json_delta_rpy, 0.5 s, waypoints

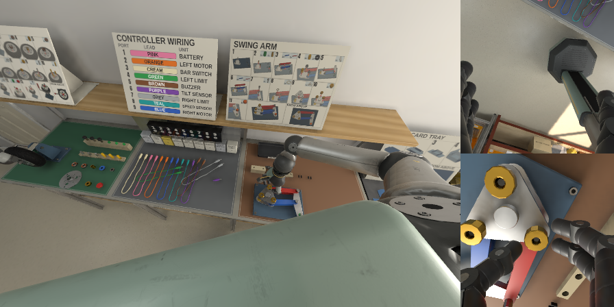R 372 -292 887, 0 0 -100, 99 11 -1, 31, tips 0 -25 145, 23 24 146, 0 23 147, -23 102 129. L 361 428 1402, 0 0 -100, 0 -100 0, 126, tips 0 76 145, 23 -74 147, 0 -74 147, -23 -74 147. Base. Head -13 56. Camera 123 -16 1637, 54 -13 -83, -22 -97 0

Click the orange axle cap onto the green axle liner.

{"right": {"position": {"x": 0.0, "y": 0.0, "z": 18.0}, "rotation": {"roll": 0.0, "pitch": -0.1, "yaw": 0.0}, "grip": 0.25, "thumb": {"thumb_x": 0.0, "thumb_y": 0.2, "thumb_z": 0.4}, "index": {"index_x": 0.0, "index_y": 0.1, "index_z": -0.2}, "middle": {"middle_x": 0.0, "middle_y": 0.2, "middle_z": 0.0}, "ring": {"ring_x": 0.0, "ring_y": 0.0, "ring_z": 0.4}}, "left": {"position": {"x": 0.1, "y": -0.7, "z": 0.2}, "rotation": {"roll": 0.0, "pitch": -0.1, "yaw": 0.0}}, "base": {"forward": -0.2, "left": 0.4, "turn_left": 0.0}, "head": {"pan": 0.1, "tilt": 0.0}}
